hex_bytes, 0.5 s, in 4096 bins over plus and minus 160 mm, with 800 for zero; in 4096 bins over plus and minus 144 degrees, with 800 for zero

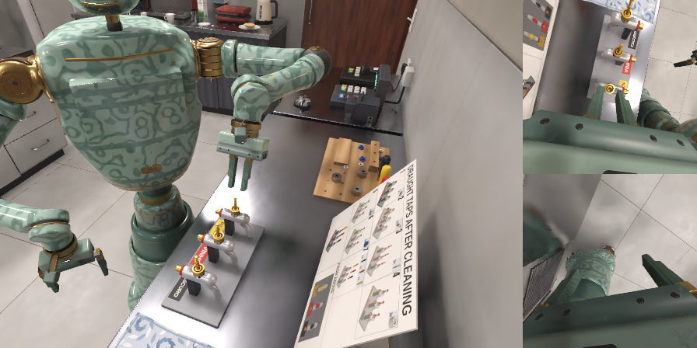R -470 738 475, 0 100 0, -90 0 -43, 110. L -45 470 564, -13 92 -37, -94 0 33, 22. Base. Camera 1561, 1 61 79, 100 -2 0

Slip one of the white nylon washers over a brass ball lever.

8008008008008008000003AD5596808047B87B3BCE800800800
